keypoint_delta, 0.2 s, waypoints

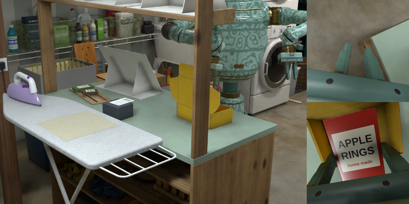R 272 619 2154, -17 98 -12, -62 -1 78, 83. L 688 569 2143, 3 89 -45, -100 -1 -8, 26. Base. Camera 1614, 0 31 95, 100 0 0

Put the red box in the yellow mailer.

R502525478497499503503499495 L500500500 B500500500
